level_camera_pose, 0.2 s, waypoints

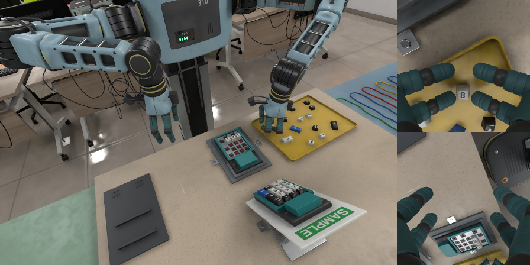R -145 408 425, 0 100 0, 4 0 100, 70, tips 19 -43 131, 19 43 131, -19 43 131, -19 -43 131. L 172 535 509, -17 98 1, 5 0 100, 17, tips 19 16 109, 19 -17 109, -19 -16 109, -19 16 109. Base. Camera 543, -9 72 69, 99 13 0
R464602356500600500504500600070t500500500i500500500m500500500r500500500 L543634377483598501505500600017t500500500i500500500m500500500r500500500 B500500500

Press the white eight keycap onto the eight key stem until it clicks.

Rt500499499i500501500 L543634377483598501505500600007t500495500i500505500m500505500r500495500
